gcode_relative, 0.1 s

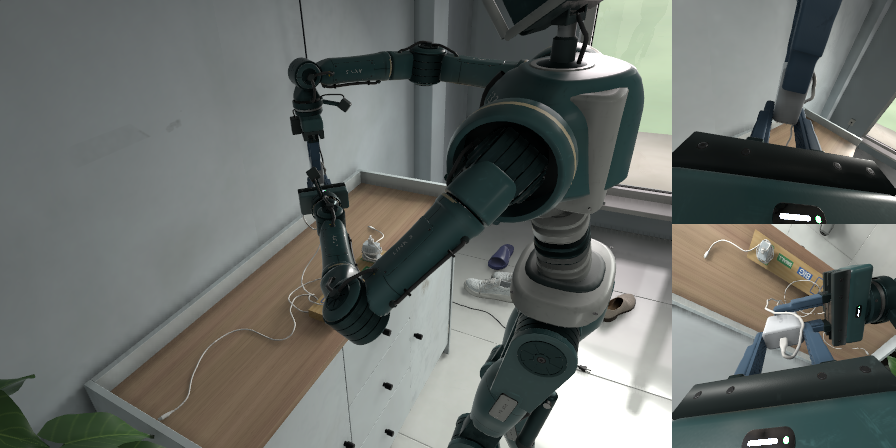R 545 27 363, 0 -1 -100, -67 74 -1, 50. L 543 26 308, 67 -75 1, -75 -67 1, 28. Base. Camera -104 895 809, 49 -71 -50, -84 -53 -8

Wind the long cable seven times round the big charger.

T1 G91 G1 X0.0 Y0.0 Z0.0 A0.0 B0.0 C0.0 S40.2
T2 G91 G1 X0.0 Y0.0 Z0.0 A0.0 B0.0 C0.0 S0.0
